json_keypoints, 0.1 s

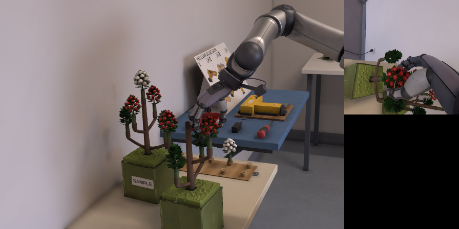R 468 70 334, 13 -18 -98, 83 56 1, 50, tips 12 8 105, 21 70 105, 5 70 106, -9 35 51. Base. Camera 216 1068 705, 31 -90 -31, -95 -31 -6
{"arm": {"points": [452.2, 91.4, 450.9, 439.0, 50.2, 333.6, 496.6, 89.6, 334.1], "thumb": [11.6, 8.0, 104.7], "index": [20.8, 70.3, 105.3], "middle": [5.1, 70.3, 105.7], "ring": [-8.9, 34.6, 50.5]}, "base": [0.0, 0.0, 0.000]}

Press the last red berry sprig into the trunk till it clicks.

{"arm": {"points": [452.3, 91.6, 452.1, 440.5, 51.4, 334.8, 495.4, 88.9, 335.3], "thumb": [12.6, 7.5, 104.7], "index": [19.8, 70.8, 105.3], "middle": [5.1, 70.9, 105.7], "ring": [-7.8, 32.9, 56.6]}, "base": [0.3, 0.0, 0.000]}
